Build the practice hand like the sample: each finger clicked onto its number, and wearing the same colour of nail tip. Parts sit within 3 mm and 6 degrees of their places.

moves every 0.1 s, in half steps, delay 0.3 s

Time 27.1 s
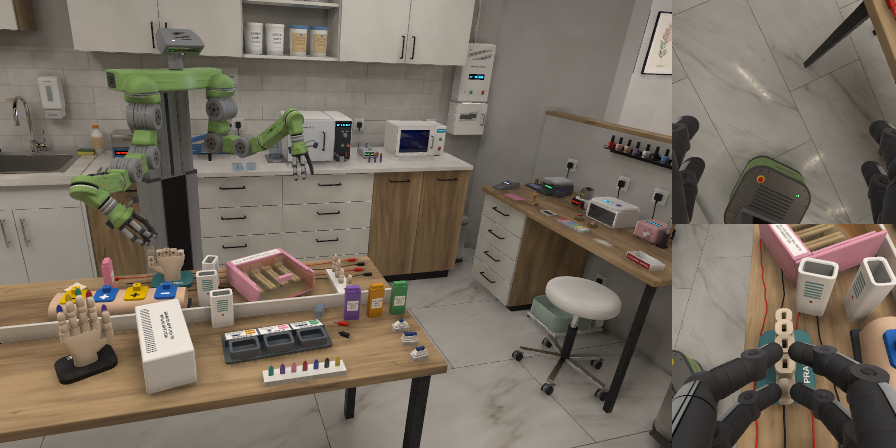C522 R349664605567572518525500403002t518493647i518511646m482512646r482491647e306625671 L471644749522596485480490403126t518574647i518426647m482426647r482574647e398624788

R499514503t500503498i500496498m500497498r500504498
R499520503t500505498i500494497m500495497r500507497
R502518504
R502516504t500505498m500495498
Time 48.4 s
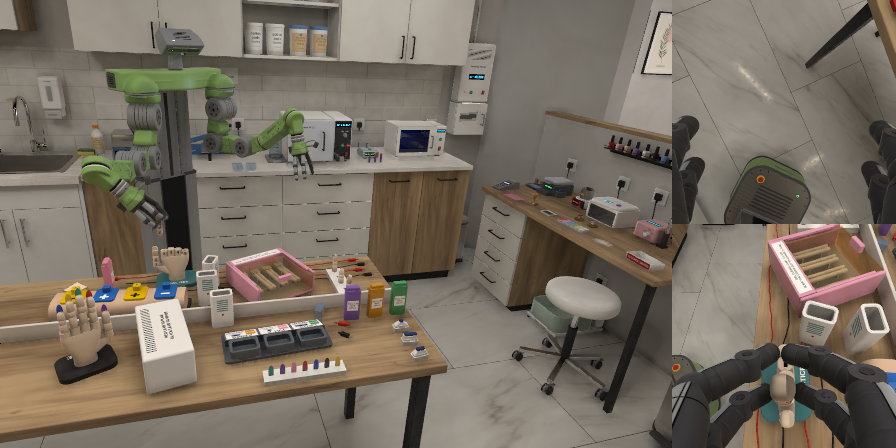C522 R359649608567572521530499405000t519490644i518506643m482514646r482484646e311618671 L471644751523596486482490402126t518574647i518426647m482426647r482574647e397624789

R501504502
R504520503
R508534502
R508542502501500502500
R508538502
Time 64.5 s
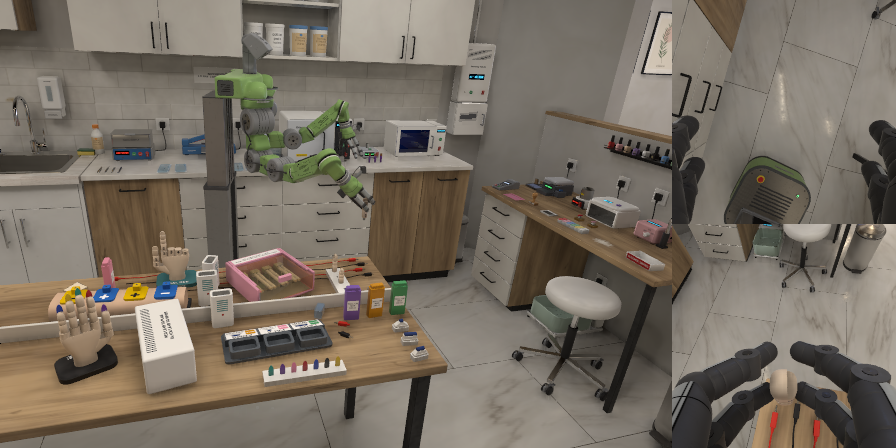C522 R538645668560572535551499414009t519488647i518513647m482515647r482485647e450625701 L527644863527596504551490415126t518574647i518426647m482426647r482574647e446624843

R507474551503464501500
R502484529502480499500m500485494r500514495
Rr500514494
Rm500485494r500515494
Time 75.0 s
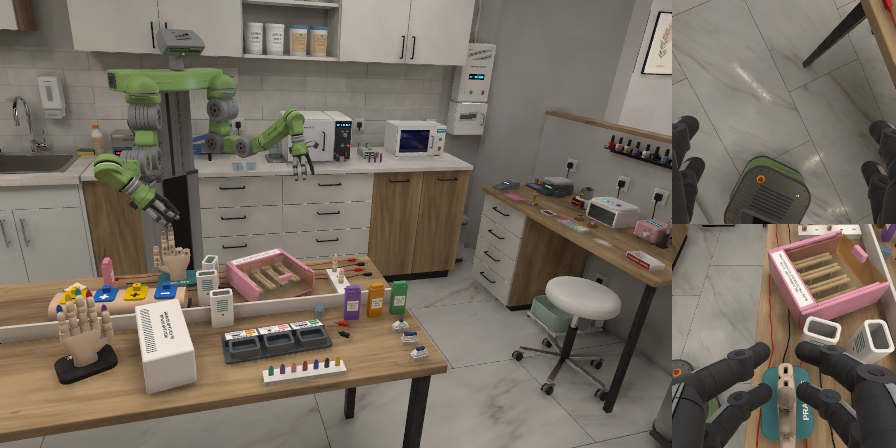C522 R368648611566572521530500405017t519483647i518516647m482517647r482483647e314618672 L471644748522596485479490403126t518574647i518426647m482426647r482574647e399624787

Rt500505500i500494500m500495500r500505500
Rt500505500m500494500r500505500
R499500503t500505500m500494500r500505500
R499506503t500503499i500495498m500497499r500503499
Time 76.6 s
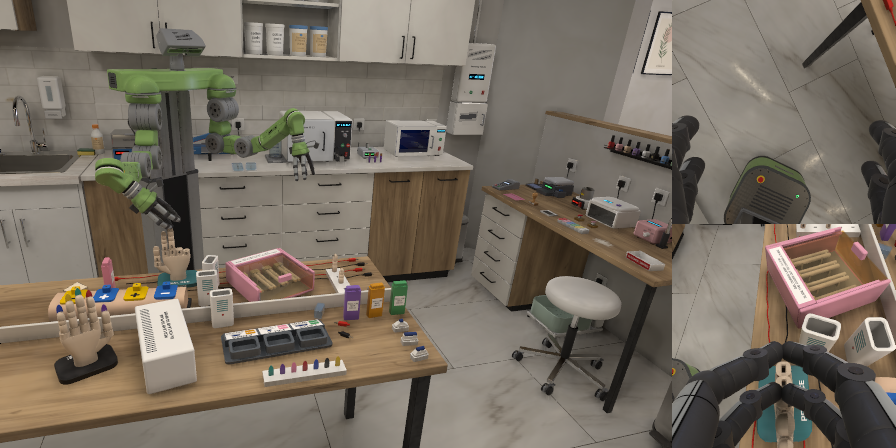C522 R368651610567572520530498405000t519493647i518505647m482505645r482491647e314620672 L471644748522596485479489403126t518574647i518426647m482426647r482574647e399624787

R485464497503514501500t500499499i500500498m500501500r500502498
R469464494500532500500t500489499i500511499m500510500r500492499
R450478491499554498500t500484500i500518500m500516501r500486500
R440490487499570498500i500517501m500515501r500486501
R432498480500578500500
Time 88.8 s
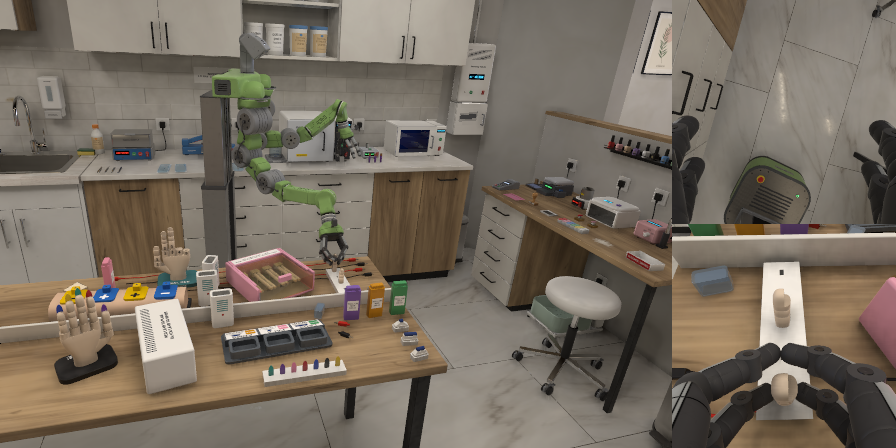C522 R509692633519572433404500472000t519490644i518506643m482515646r482485646e436646721 L524644863527596504551490414126t518574647i518426647m482426647r482574647e444623843

R523418554500438500500
R531418570500420500500
R535424577499412498500
R539430579502408499500
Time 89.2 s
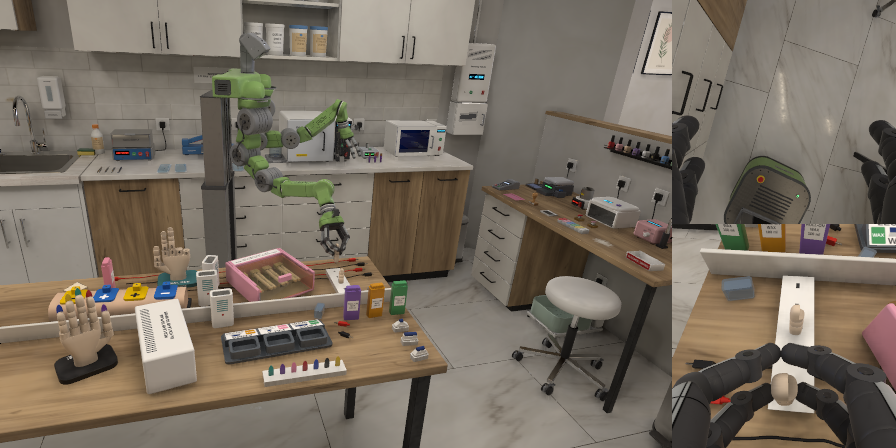C522 R511681637529572437410500457000t519490644i518506643m482515646r482485646e433644723 L524644863526596504551490414126t518574647i518426647m482426647r482574647e444623843

R542430577502406499500
R542428577502406499500
R540430578502406499500
R540430578502406499500
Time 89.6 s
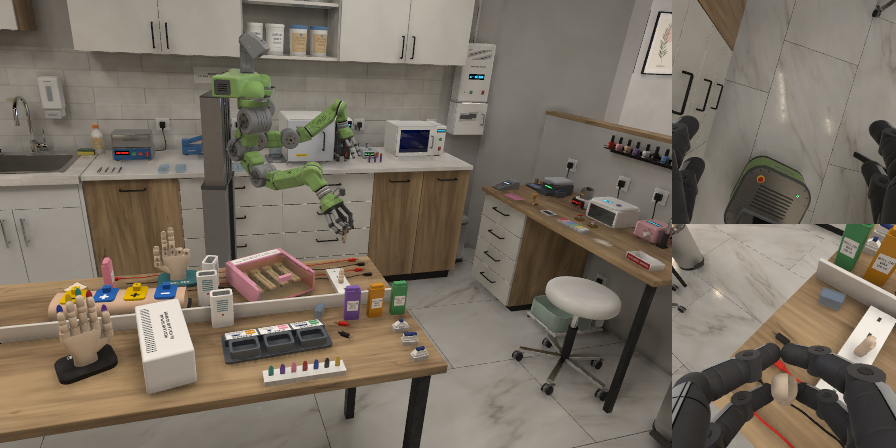C522 R520665653560572466451500413000t519490644i518506643m482515646r482485646e427640726 L524644864527596504551490414126t518574647i518426647m482426647r482574647e444623843

R540428576502406499500
R540428576502406499500
R539428575500408500500e577430437
R534434570500414500500e581428444
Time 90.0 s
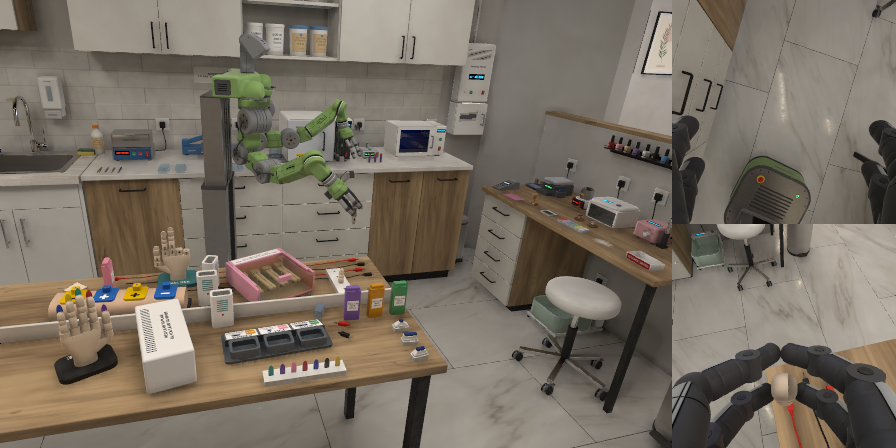C522 R529652671569572509514500401000t519490644i518506643m482515646r482485646e434633718 L524644864527596504551490414126t518574647i518426647m482426647r482574647e444623843

R529442562500424500500
R521454548503440501500
R514466534503460501500
R506480519500478500500
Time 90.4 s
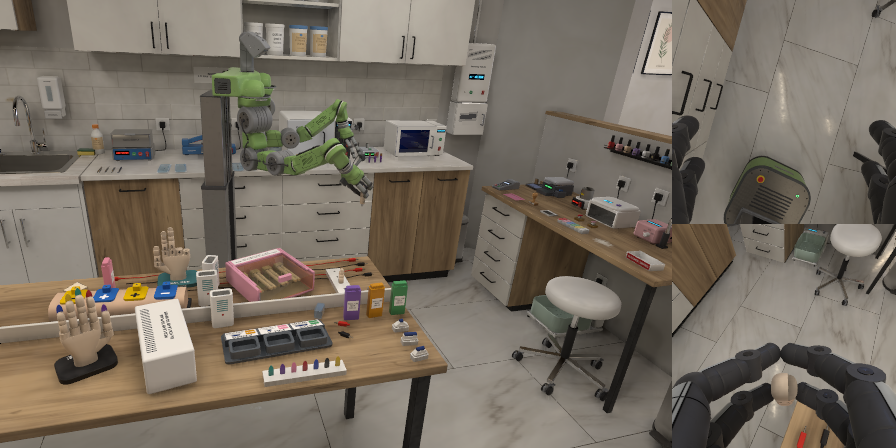C522 R536638686551572547569499428000t519490644i518506643m482515646r482485646e448620707 L524644863527596504550490414126t518574647i518426647m482426647r482574647e443623843

hold
hold
hold
hold
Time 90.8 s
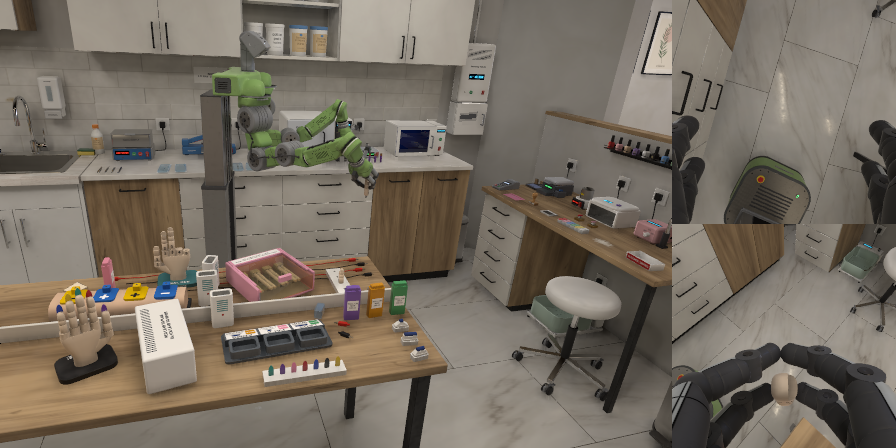C522 R539633692536572559585500448000t519490644i518506643m482515646r482485646e458609702 L524644863527596504551490414126t518574647i518426647m482426647r482574647e443622843

hold
R498500501
R498500501
hold
hold
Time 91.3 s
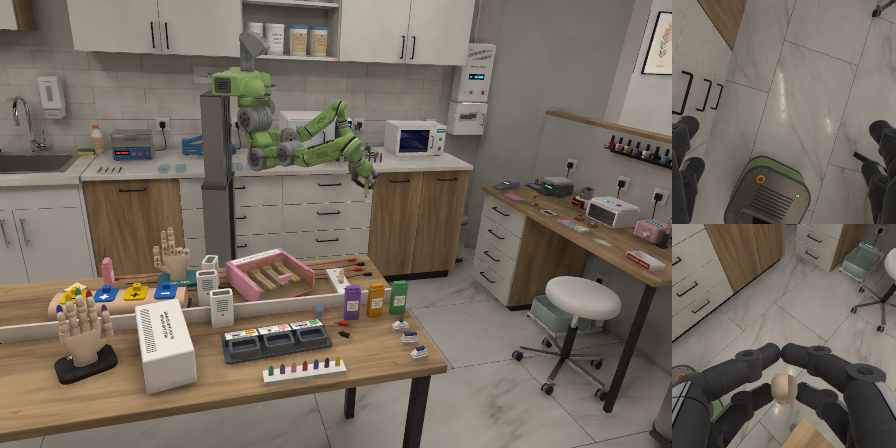C522 R539633692537572559585500448000t519490644i518506643m482515646r482485646e458609702 L524644863527596504551490414126t518574647i518426647m482426647r482574647e443622843

hold
B496498494
B489495483
B480492469
B471490458
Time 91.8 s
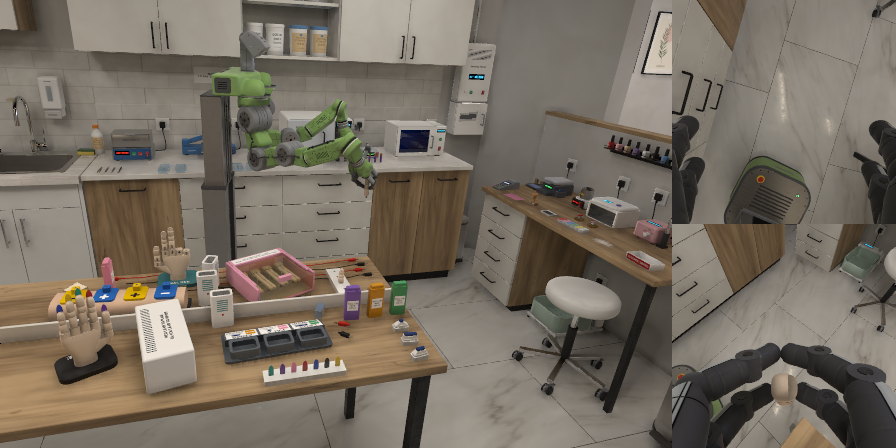C522 R539633692537572559585500447000t519490644i518506643m482515646r482485646e458609702 L524644863527596504551490414126t518574647i518426647m482426647r482574647e443622843

B463487447
B457484438
B452483429
B449482424
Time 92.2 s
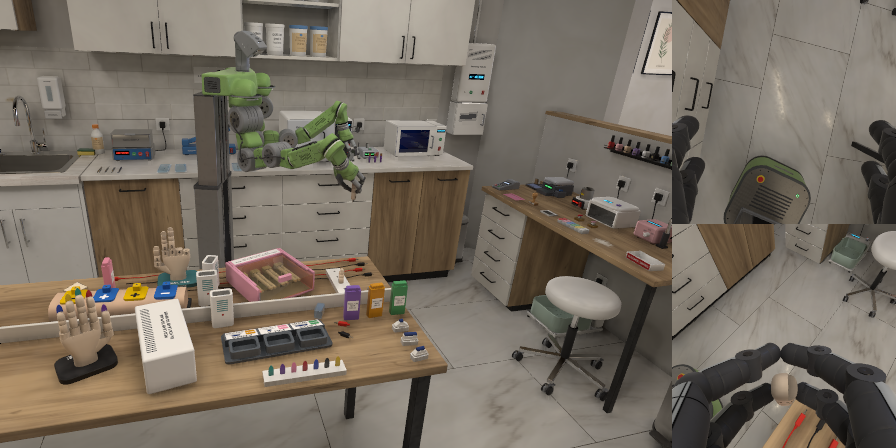C522 R522633675542572555580500440000t519490644i518506643m482515646r482485646e445609694 L523644847527596501542490410126t518574647i518426647m482426647r482574647e440622836

B446482420
B446482419
B446482420
B447482422
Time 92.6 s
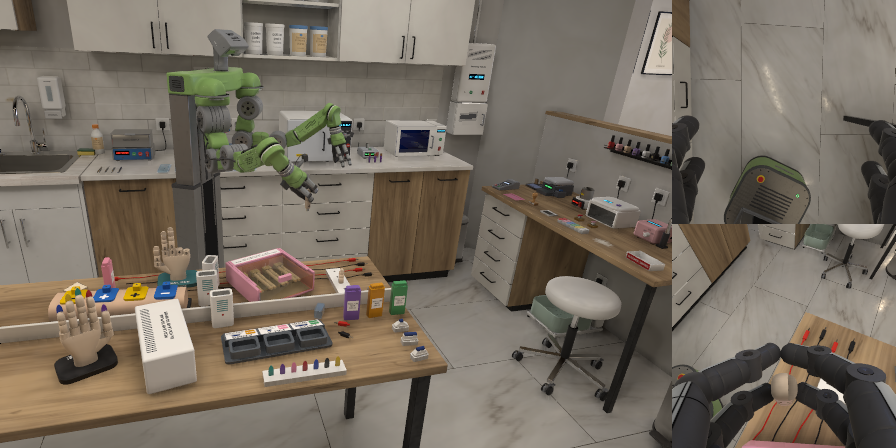C522 R476633643552572546566500425000t519490644i518506643m482515646r482485646e407609679 L513644811526596496523490403126t518574647i518426647m482426647r482574647e431622819

B450483427
B455484433
B462486443
B469488453
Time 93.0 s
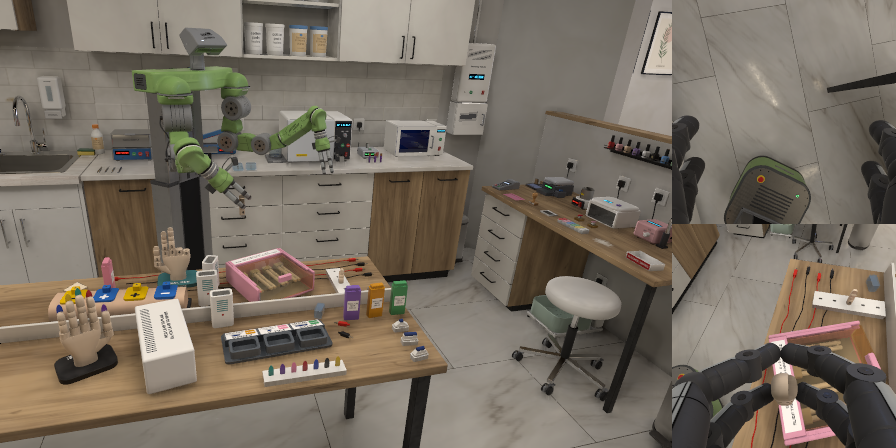C522 R420633620561572533547500412000t519490644i518506643m482515646r482485646e361609670 L494644776525596490500490401126t518574647i518426647m482426647r482574647e416622801

B476491464
B485494476
B493498489
hold
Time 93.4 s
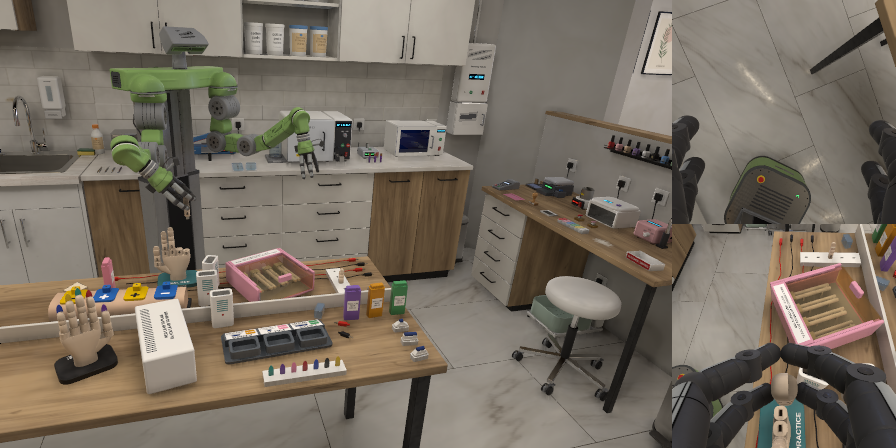C522 R379633612566572523533500405000t519490644i518506643m482515646r482485646e326609671 L476644754523596486485490402126t518574647i518426647m482426647r482574647e403622791

hold
hold
hold
hold
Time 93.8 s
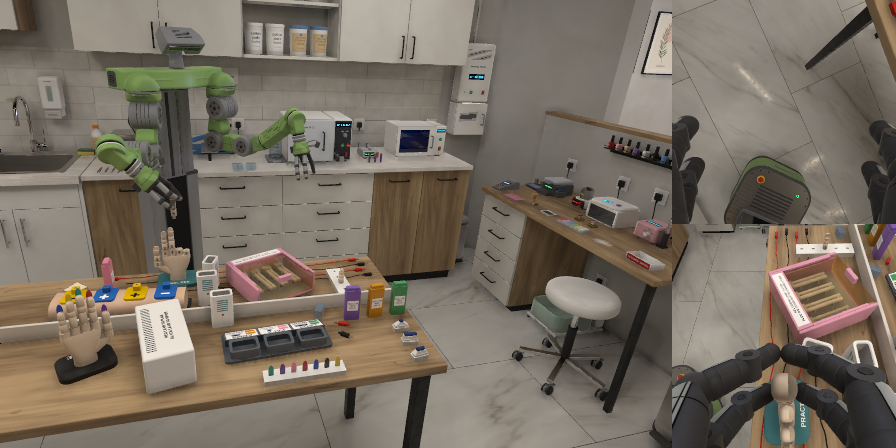C522 R372633612566572520530500404000t519490644i518506643m482515646r482485646e317609672 L473644750523596486482490402126t518574647i518426647m482426647r482574647e399622788

hold
hold
hold
hold
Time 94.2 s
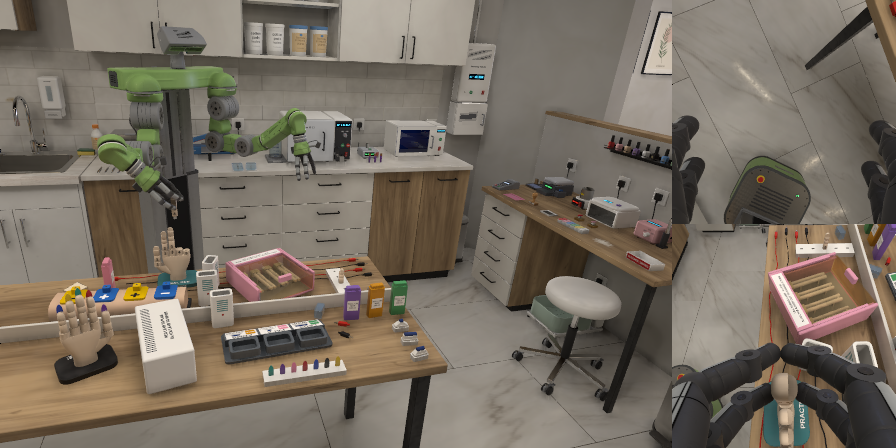C522 R372633612566572520530500404000t519490644i518506643m482515646r482485646e318609672 L473644750523596486482490402126t518574647i518426647m482426647r482574647e399622789

hold
hold
hold
R500520504
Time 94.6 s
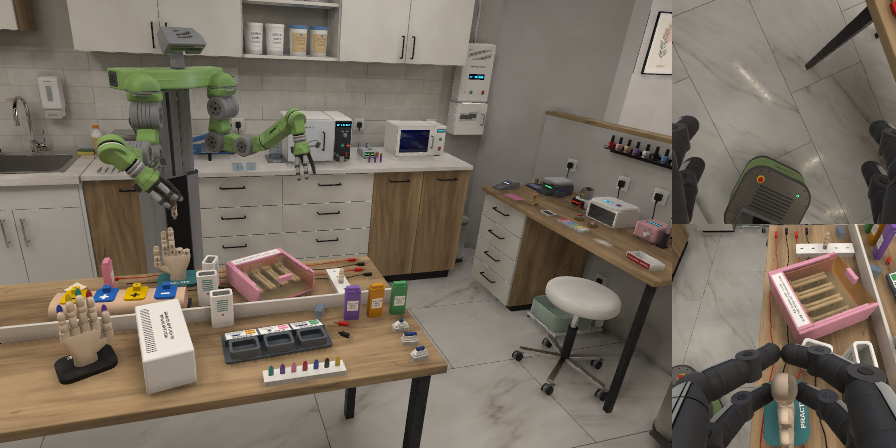C522 R372633612566572520530500405000t519490644i518506643m482515646r482485646e317609672 L473644750523596486482490402126t518574647i518426647m482426647r482574647e399622788

R505546504
R506574503
R504588503
R499588503
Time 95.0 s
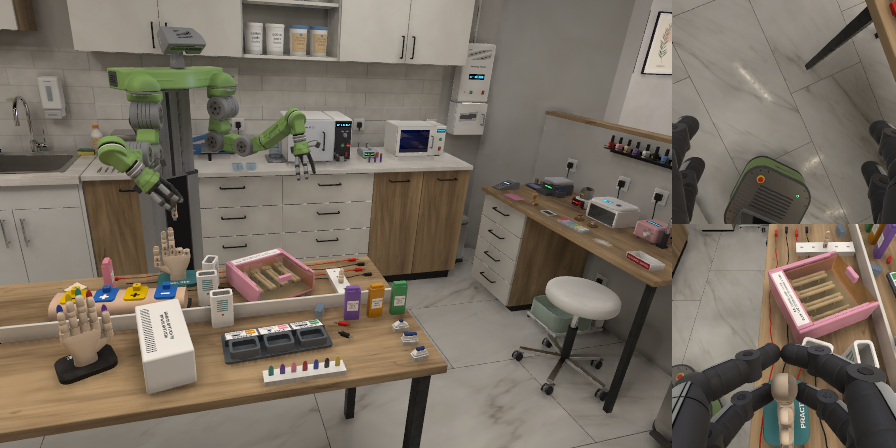C522 R372636612566572520530500405000t519490644i518506643m482515646r482485646e317610672 L473644750523596486482490402126t518574647i518426647m482426647r482574647e399622789

R497576504500500500500
R497554504
R499536503
R499516503
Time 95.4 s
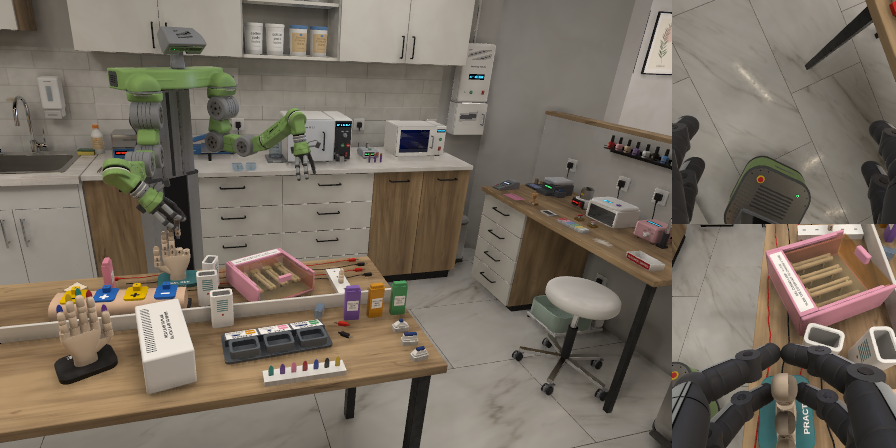C522 R373653612566572521530500405000t519490644i518506643m482515646r482485646e318619674 L473644750523596486482490402126t518574647i518426647m482426647r482574647e399622788

hold
hold
hold
hold
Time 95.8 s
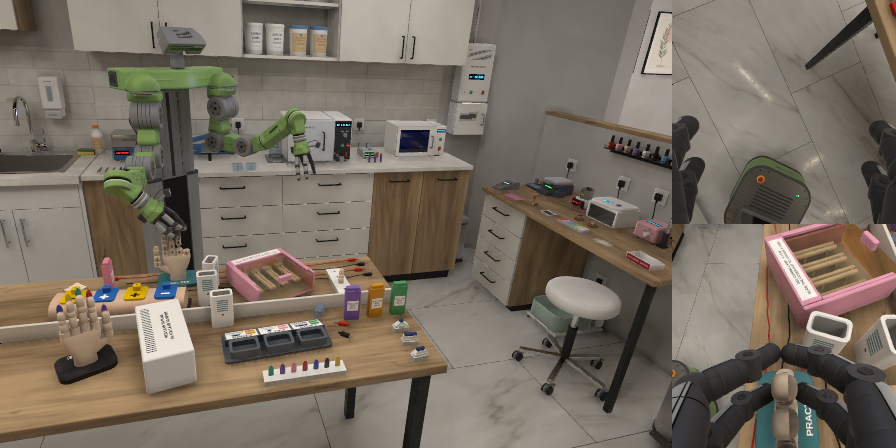C522 R373660612566572521530500405000t519490644i518506643m482515646r482485646e318624674 L473644750523596486482490402126t518574647i518426647m482426647r482574647e399622789

hold
R497496504
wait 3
R501500502
R503504501
R503508501
R501508502
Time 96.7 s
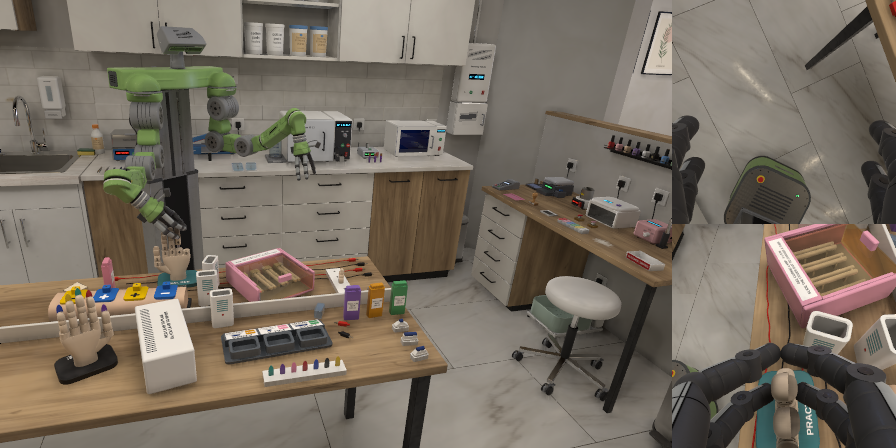C522 R373660612566572521530500405000t519490644i518506643m482515646r482485646e317624675 L473644750523596486482490402126t518574647i518426647m482426647r482574647e399622789

R499506503
R499504503
R499502503
hold
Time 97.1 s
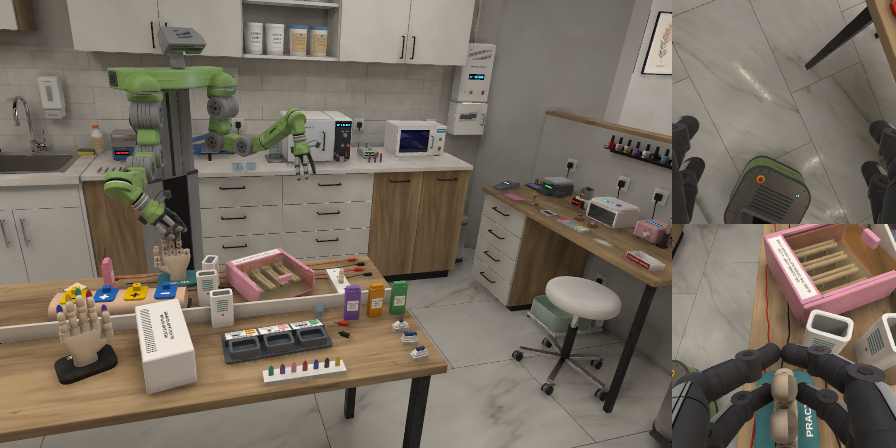C522 R373661612566572521530500405000t519490644i518506643m482515646r482485646e318624674 L473644750523596486482490402126t518574647i518426647m482426647r482574647e399622789

hold
R499504503
R497506504
R497504504t500497501i500504501m500495498r500505498
R499500503t500491502i500511503m500502500r500498500
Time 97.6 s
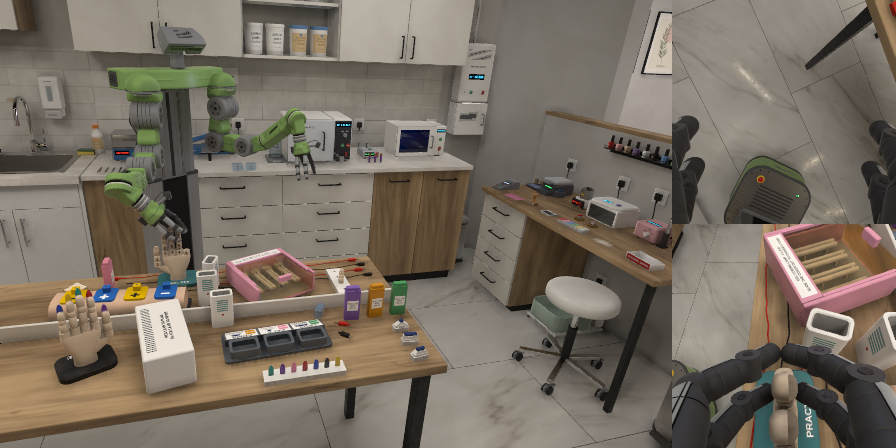C522 R373662612566572521530500405000t519490644i518506643m482515646r482485646e318625674 L473644750523596486482490402126t518574647i518426647m482426647r482574647e399622789

Rt500488502i500516503m500507500r500493500
Rm500507500r500493500
hold
hold
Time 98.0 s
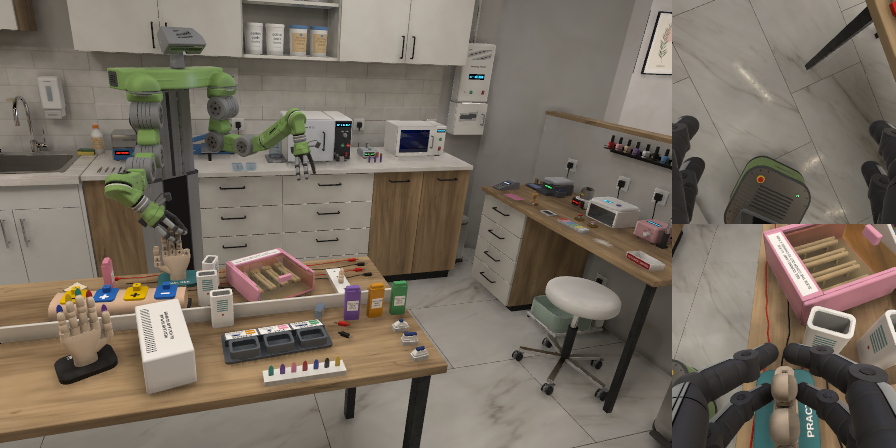C522 R373664612566572521530500405007t519487645i518510644m482516646r482484646e318625675 L473644750523596486482490402126t518574647i518426647m482426647r482574647e399622789

hold
hold
hold
R499472503
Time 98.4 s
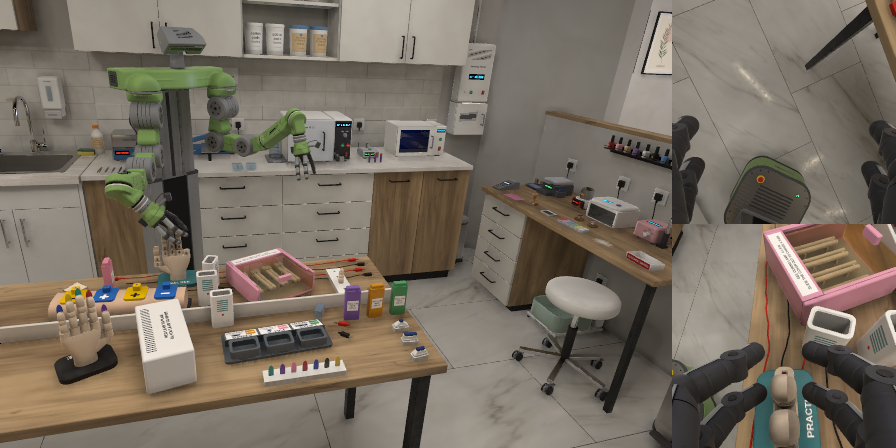C522 R373664612566572521530500405028t519478646i518522646m482523646r482477646e318625675 L473644750523596486482490402126t518574647i518426647m482426647r482574647e399622789

R499446503
R499430503e502472492
R501436506
R500458504
hold
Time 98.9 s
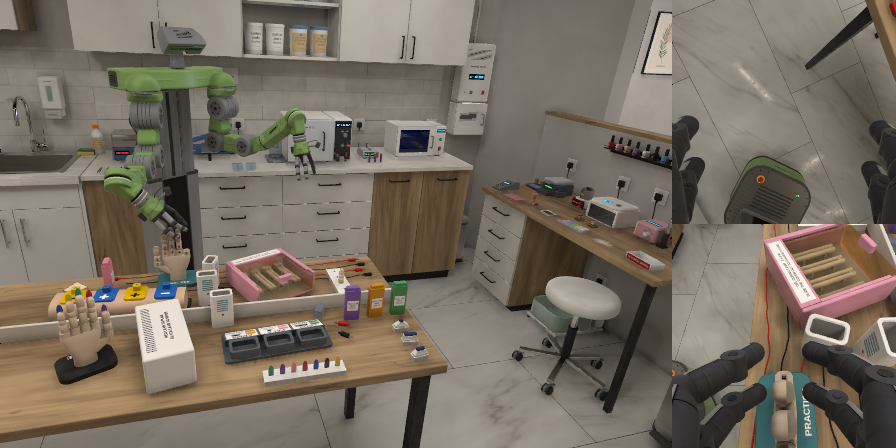C522 R373657612566572521530500405028t519478646i518522646m482523646r482477646e318623674 L473644750523596486482490402126t518574647i518426647m482426647r482574647e399622789

hold
R501498502t500502500i500497500m500498500r500502500
Rt500504500i500495500m500496500r500504500
Rt500504500m500496500r500504500
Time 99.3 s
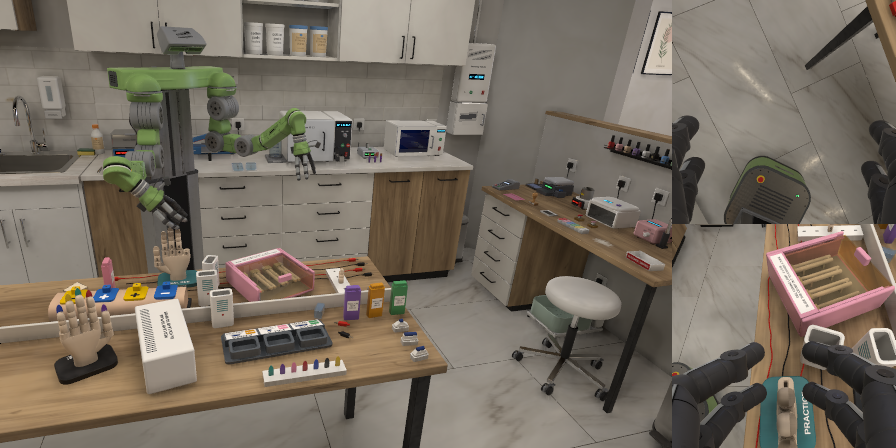C522 R373650612566572521530500405028t519478646i518522646m482523646r482477646e318619674 L473644750523596486482490402126t518574647i518426647m482426647r482574647e399622789

Rt500504500i500495500m500496500r500504500
Rt500504500i500495500m500496500r500504500
Rt500504500i500495500m500496500r500504500
Rt500504500i500495500m500496500r500504500
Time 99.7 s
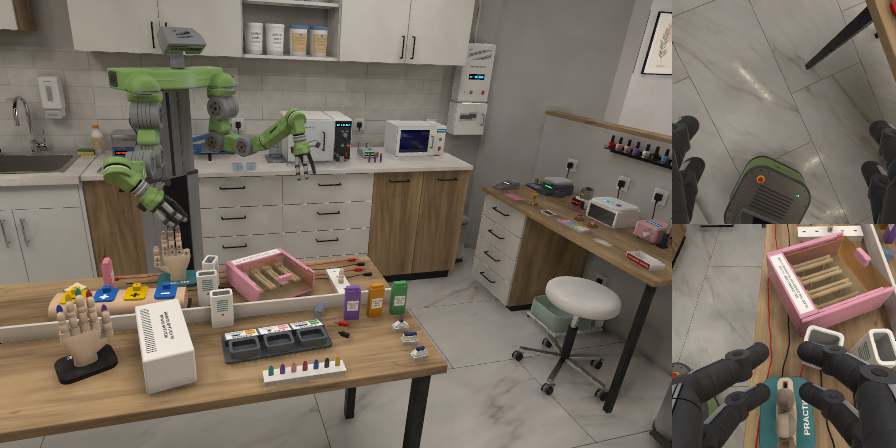C522 R374650612566572521530500405020t519482646i518518646m482519646r482481646e318619674 L473644750523596486482490402126t518574647i518426647m482426647r482574647e399622789

Rt500504500i500495500m500496500r500504500
Rt500504500i500495500m500496500r500505500
Rt500504500i500495500m500495500r500505500
Rt500504500i500495500m500495500r500505500
